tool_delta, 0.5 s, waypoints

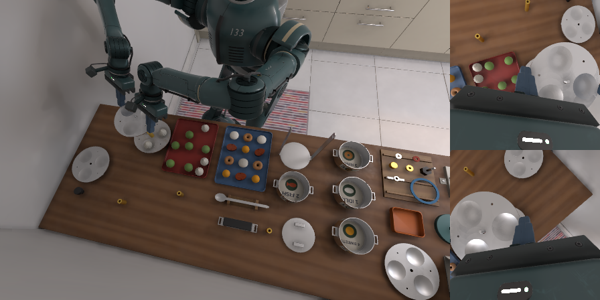R -439 636 463, -35 86 -36, -74 -1 67, 0. L -304 632 344, -31 86 -40, -76 3 65, 0. Base. Camera 833, -5 93 37, 100 6 0

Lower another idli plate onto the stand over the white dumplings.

R501492501503500500500 L501508501497500501500 B500500500
